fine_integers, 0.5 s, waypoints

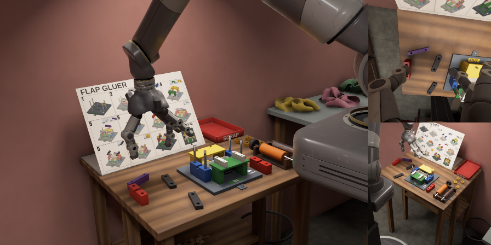R 649 146 125, -1 -3 -100, -4 -100 3, 95, tips 0 -60 176, 30 123 158, 0 58 178, -30 125 157. Base. Camera -238 735 547, 74 -60 -32, -64 -77 -4
64929,14573,12534,31099,-681,-180,9549,0,-6049,17581,3034,12325,15836,0,5830,17796,-3034,12453,15708,0,0,0

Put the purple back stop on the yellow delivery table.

67821,18498,6589,31041,3633,11,9580,0,-6092,17578,3034,12479,15688,0,5787,17784,-3034,12443,15718,0,0,-1
